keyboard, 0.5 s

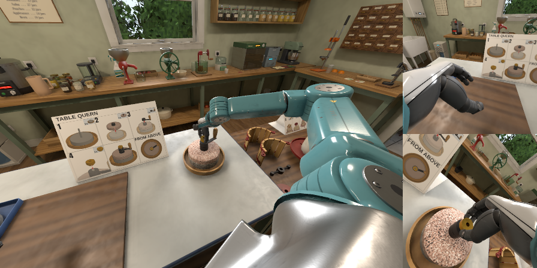R 13 407 491, 0 100 -1, -31 1 95, 28, tips 16 25 124, 25 68 126, 6 68 125. L -466 356 97, 35 77 54, 83 0 -55, 58, tips 15 -10 125, 24 -83 126, 6 -83 125. Base. Head -42 38. Camera 555, 0 62 79, 100 0 0

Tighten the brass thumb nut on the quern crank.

R> i1 e58 x15 index -1 -2 -1
